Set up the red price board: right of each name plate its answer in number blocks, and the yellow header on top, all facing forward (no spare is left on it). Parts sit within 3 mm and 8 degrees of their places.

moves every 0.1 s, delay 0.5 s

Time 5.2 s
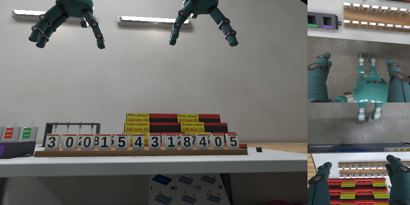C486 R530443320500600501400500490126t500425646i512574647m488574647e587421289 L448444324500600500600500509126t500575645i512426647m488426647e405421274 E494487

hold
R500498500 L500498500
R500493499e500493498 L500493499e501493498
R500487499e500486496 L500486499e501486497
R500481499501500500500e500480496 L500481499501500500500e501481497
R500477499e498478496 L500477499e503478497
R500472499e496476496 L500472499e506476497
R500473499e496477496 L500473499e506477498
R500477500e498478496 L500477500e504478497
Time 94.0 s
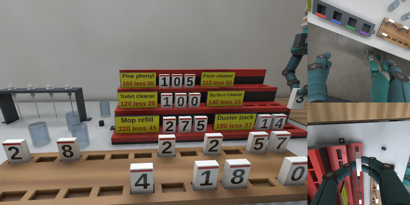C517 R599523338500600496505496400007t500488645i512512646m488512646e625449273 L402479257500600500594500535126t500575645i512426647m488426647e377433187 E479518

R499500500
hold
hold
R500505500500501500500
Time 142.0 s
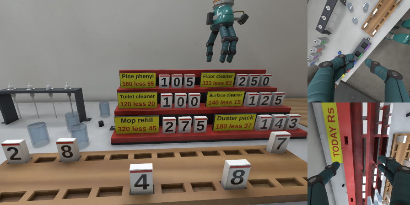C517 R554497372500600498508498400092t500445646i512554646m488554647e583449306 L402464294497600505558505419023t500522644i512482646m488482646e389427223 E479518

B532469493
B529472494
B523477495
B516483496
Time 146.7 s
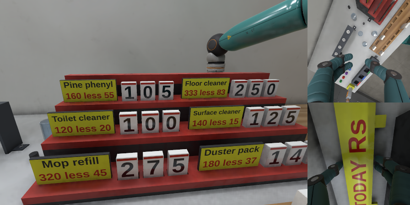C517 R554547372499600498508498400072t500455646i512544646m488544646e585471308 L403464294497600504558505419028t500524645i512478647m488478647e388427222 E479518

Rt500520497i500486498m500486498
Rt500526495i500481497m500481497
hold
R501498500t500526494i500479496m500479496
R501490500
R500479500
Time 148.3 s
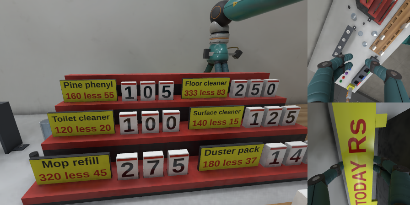C517 R553518372499600500508500400064t500458645i512539646m488540646e588455305 L403464294497600504558505419028t500524645i512478647m488478647e388427222 E479518

R453490477519493505500
R452494476519493505500
R451496476519493505500e498494499
R451497476519493506500
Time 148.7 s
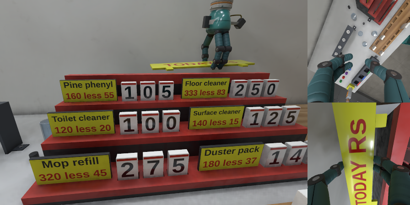C517 R545498368497598518514518403064t500458645i512539646m488540646e595446300 L403464294497600504558505419028t500524645i512478647m488478647e388427222 E479518

R451497476518493507500
R451497476518493507500
R452498477518493507500
R452498478519493507500e473506513
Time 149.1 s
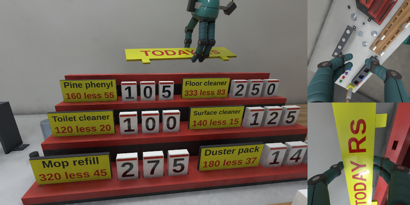C517 R525493359488588546522547415064t500459645i512539646m488540646e597443298 L403464294497600504558505419028t500524645i512478647m488478647e388427222 E479518

R452497478519493508500e468507513
R452497477518493509500e464510513 L501500501
R451497477517493510500e460515513 L507501506
R454498479517494509500e458518512 L512502511
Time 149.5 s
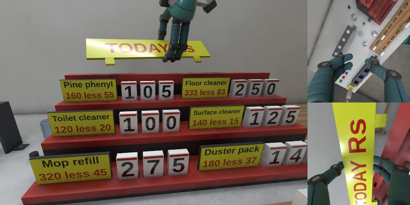C517 R503491349475570566524571434064t500459645i512539646m488540646e590444302 L403463294497600504558505419028t500524645i512478647m488478647e388427222 E479518

R465497484513495507500e467515508 L514501513
R477498490509497505500e479511504 L514501512
R482499492507497504500e481500501 L514501510
R482499491506497504500e473473493 L513500510
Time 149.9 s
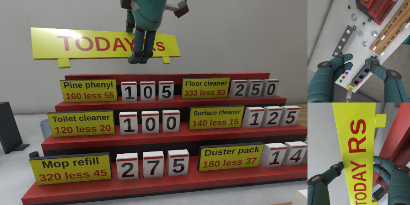C517 R481490340460546579520589459064t500459645i512539646m488540646e574449308 L403464295497600504558505419028t500524645i512478647m488478647e389427223 E479518

R481502490505497504500e458445482 L512503511
R478497490507497505500e441427465 L515501514
R473499489508497505500e427440454 L521503519
R468494488510497506500e429464454 L528501524
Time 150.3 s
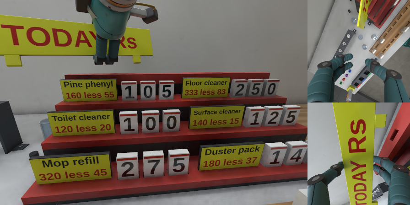C517 R467488334452527583514596476064t500459645i512539646m488540646e562452310 L409464300497600504558505419028t500524645i512478647m488478647e393426228 E479518

R467497486508498505500e448493472 L529503525
R468498486505499504500e467508487 L526504523
R474498488e479509493 L521502518
R481497491501499501500e487504494 L515499512
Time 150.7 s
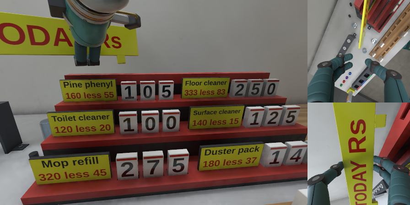C517 R458488330446515583508599487064t500459645i512539646m488540646e538427297 L416465305497600504558505419028t500524645i512478647m488478647e398425235 E479518

R489500494 L508501506
L503499503
hold
R500500500
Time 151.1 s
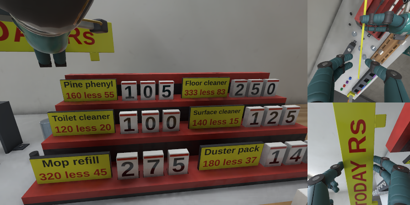C517 R443486324443503582501600498064t500459645i512539646m488540646e520427288 L427466315497600503558504419028t500524645i512478647m488478647e408426244 E479518

R500500500
hold
hold
B500499493
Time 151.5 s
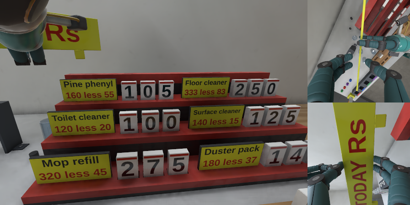C517 R439485322442502581501600498064t500459645i512539646m488540646e519427288 L431466318497600504558505419028t500524645i512478647m488478647e410426247 E479518

B500497481
B500494466
B500492453
B500490443
B500488435
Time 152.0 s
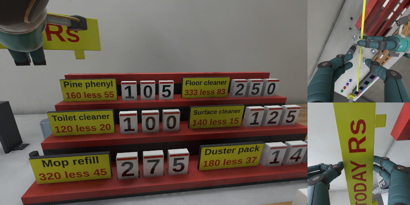C517 R439485322442502581501600498064t500459645i512539646m488540646e519427288 L430466318497600504558505419028t500524645i512478647m488478647e410426246 E479518

B499487430
B499487427
B500488428
B500488432
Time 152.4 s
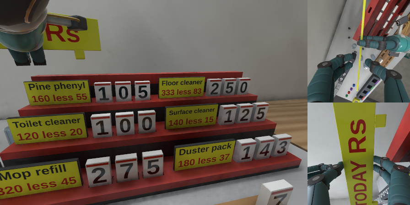C517 R439485322442502581501600498064t500459645i512539646m488540646e519427288 L431466318497600504558505419028t500524645i512478647m488478647e410426246 E479518

B500489440
R500500499500501500500 B500491451
B500494463
B500496476
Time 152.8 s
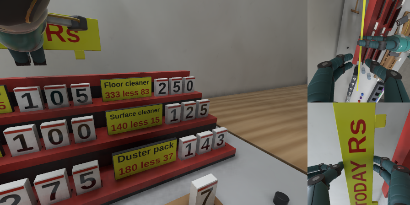C517 R439485322442502581501600498064t500459645i512539646m488540646e519427288 L431466318497600504558505419028t500524645i512478647m488478647e410426246 E479518

hold
hold
R499500500
hold
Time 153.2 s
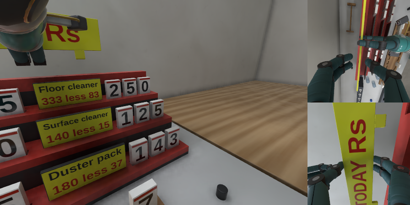C517 R439485322442502582501600498064t500459645i512539646m488540646e518427287 L431466318497600504558505419028t500524645i512478647m488478647e410426246 E479518

hold
hold
L503508501500501500500t500495500i500505500m500505500
L505517501
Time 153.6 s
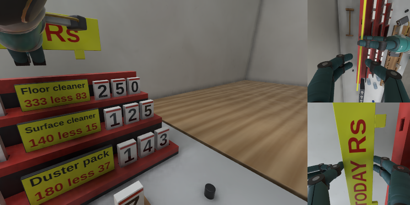C517 R439485322442502582501600498064t500459645i512539646m488540646e518427287 L430466318497600504558505419028t500524645i512478647m488478647e410426246 E479518

L505523501500502500500t500495500i500505500m500505500
L504525501t500495500i500505500m500505500
L503523501t500496500i500505500m500505500
L501518501t500495500i500505500m500505500
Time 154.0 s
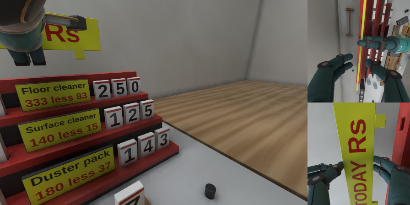C517 R439485322443502582501600498064t500459645i512539646m488540646e518427287 L431467318497600504558505419027t500523645i512479647m488479647e410427247 E479518

L500509501t500495500i500505500m500505500
Lt500495500i500505500m500505500
Lt500495500i500505500m500505500
Lt500495500i500506500m500506500
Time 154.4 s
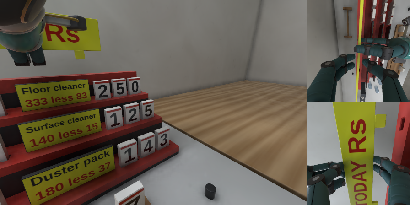C517 R439486322443502582501600498064t500459645i512539646m488540646e518427287 L433477318497600504556505417014t500516645i512485647m488485647e407430247 E479518

Lt500496498i500504498m500504498
Lt500488494i500510495m500510495
Lt500480488i500516491m500516491
Lt500478487i500517491m500517491
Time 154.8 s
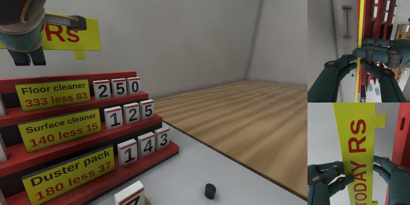C517 R439485322443502582501600498064t500459645i512539646m488540646e518427287 L433480319497600504556505418004t500511646i512490647m488490647e407431247 E479518

L500499500t500478488i500518492
Lm500517492
hold
Li500518491
hold
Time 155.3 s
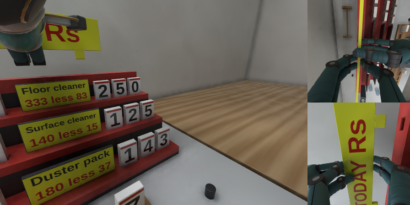C517 R439485322443502582501600498064t500458645i512539646m488539646e518427287 L433480319497600504556505418000t500509645i512492646m488492646e407431247 E479518

L500498499
hold
L500499500
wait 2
Rt500513499i500490499m500490499
R501500499t500501500i500500501m500500501
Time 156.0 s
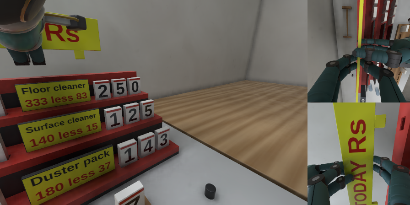C517 R439485322442502582501600498064t500458645i512539646m488539646e518427287 L433479319497600504556505418000t500509645i512492647m488492646e407431247 E479518

Rt500499500i500501500m500501500
R502500497t500498500i500503500m500503500
R508498489t500497500i500504500m500504500
R515496479t500493500i500508500m500508500
R520494471t500489500i500512500m500512500e502488493
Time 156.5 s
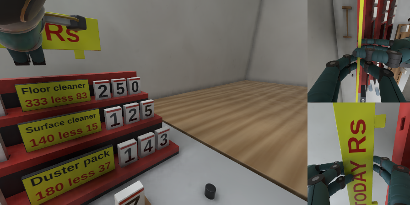C517 R439485322443502582501600498066t500457645i512540646m488540647e518427287 L433480319497600504556505418000t500509645i512492647m488492646e407431247 E479518

R523494468t500492500e500487490 L500500499
R519495473 L499505499
R513496481 L498510499500499500500
R507500491 L498514499
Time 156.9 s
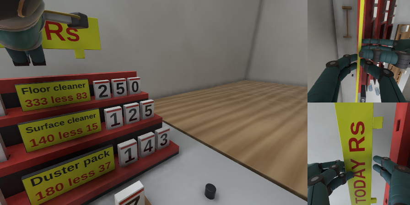C517 R444484315442502582501600498078t500451645i512546647m488546647e519426287 L433479319497600504556505418000t500509645i512492647m488492646e407431247 E479518

R502499497 L498511499500499501500
L499506499
L499502500
hold
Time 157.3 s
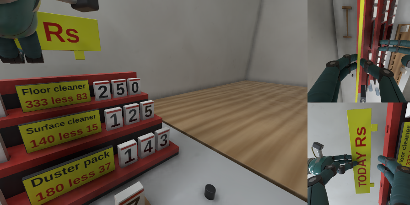C517 R451483306442502582501600498092t500445645i512554647m488554647e520422284 L432482318497600504557505418000t500509645i512492647m488492646e406432247 E479518

hold
L500500500
hold
L500501499
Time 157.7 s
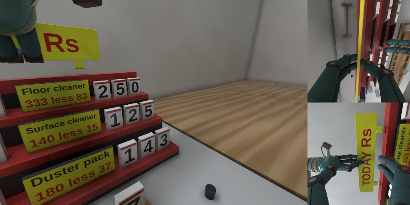C517 R452483305442502582501600498092t500445645i512554647m488554647e520422284 L432485318496600504558505418000t500509645i512492647m488492646e405433247 E479518

L500504500501499500500
L500507500
L501508500501499500500
L501507500
L500507500
L500509500
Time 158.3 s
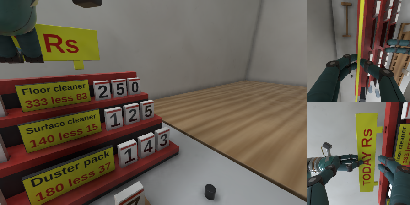C517 R452483305443502582501600498092t500445645i512554647m488554647e520422284 L432486318496600505558506419000t500509645i512492647m488492646e404434247 E479518

L500510500
L500510500
L500507500
L500505500
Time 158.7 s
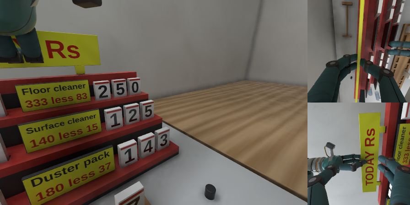C517 R452483305442502582501600498092t500445645i512554647m488554647e520422284 L432489318496600505559507419000t500509645i512492647m488492646e403435247 E479518

L501503500
L501502500
hold
hold
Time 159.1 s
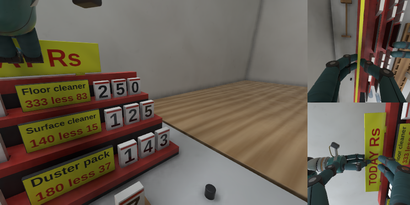C517 R452483305442502582501600498092t500445645i512554647m488554647e520422284 L432493318496600505559507419000t500509645i512492647m488492646e403437247 E479518

R507497503 Lt500489495i500509496m500509496
R515492507 L500502500t500500501i500501500m500501500
R519489509e519488502 Lt500501500i500499500m500499500
R521489510e522486502 L501499500t500503500i500497500m500497500
R521489510e524487502 L500487500t500503499i500496500m500496500e504492499
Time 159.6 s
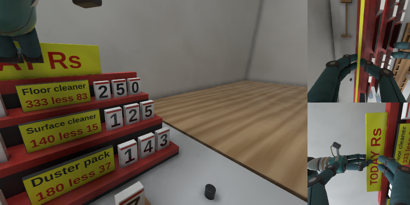C517 R452483305443502582501600498092t500445645i512554647m488554647e520422284 L432494318496600506559507419000t500509645i512492646m488492646e402437247 E479518

R521488509e526487502 L500473498t500508500i500491500m500492500e506484496
R522487509e527488501 L502461487t500516500i500484500m500485500e501480488
R521490509e527491502 L503463473i500486500m500486500e493481481
R518489508e523490499 L504468465i500490500m500490500
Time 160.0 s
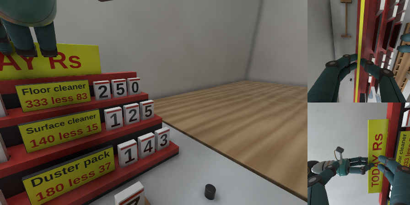C517 R458479307442502582501600498092t500445645i512554647m488554647e527417285 L432494318496600505559507419004t500511646i512491647m488490647e402437247 E479518

R515492507e515487492 L504481462
R508495505e505487489 L504487469
R503501502e499494494 L502495479
L501495490
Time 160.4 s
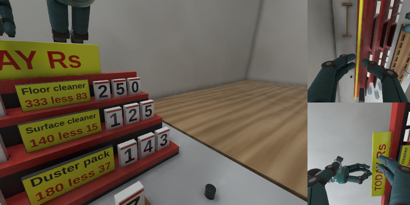C517 R468474312442502582501600498092t500445645i512554647m488554647e539412286 L433479312496600506559507419031t500525645i512477647m488477647e402429242 E479518

R500498500 L501497496
hold
hold
hold
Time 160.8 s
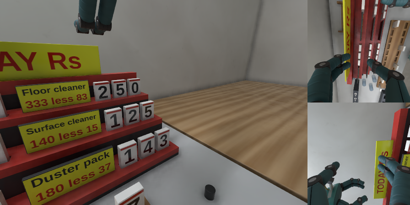C517 R472472314442502582501600498092t500445645i512554647m488554647e543408283 L434474300496600506559507419039t500528645i512472647m488473647e397425233 E479518

hold
hold
L500501500
hold
